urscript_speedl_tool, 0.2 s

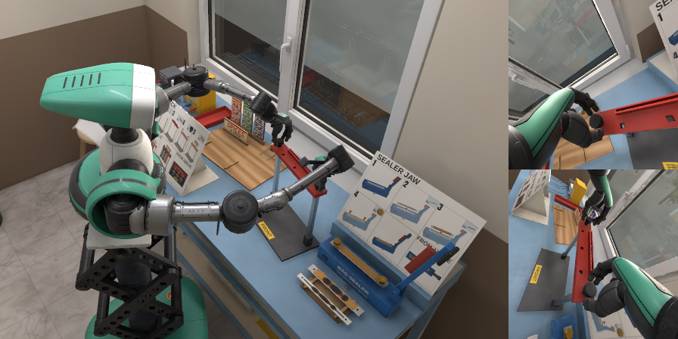R 256 995 1064, 0 100 1, -8 -1 100, 33, tips 15 22 124, 24 70 125, 6 71 126, -10 40 65, -21 39 59. L 139 995 1284, 1 100 -1, -69 0 -73, 33, tips 15 -22 125, 24 -71 125, 6 -70 125, -10 -40 65, -22 -39 58. Base. Camera 1317, 3 66 75, 100 -4 0

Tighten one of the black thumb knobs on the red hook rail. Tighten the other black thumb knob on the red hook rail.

speedl(in_tool([0.002, -0.002, 0.001, 0.02, 0.03, -0.04]), a=5) # right
rq_move(166) # right
set_thumb([0.000, 0.000, 0.000]) # right
set_index([0.000, 0.000, 0.000]) # right
set_middle([0.000, 0.000, 0.000]) # right
set_ring([0.000, 0.000, 0.000]) # right
set_little([0.000, 0.000, 0.000]) # right
speedl(in_tool([0.002, 0.000, 0.003, -0.01, 0.00, -0.03]), a=5) # left
rq_move(167) # left
set_thumb([0.000, 0.000, 0.000]) # left
set_index([0.000, 0.000, 0.000]) # left
set_middle([0.000, 0.000, 0.000]) # left
set_ring([0.000, 0.000, 0.000]) # left
set_little([0.000, 0.000, 0.000]) # left
set_base([0.000, 0.000, 0.00])
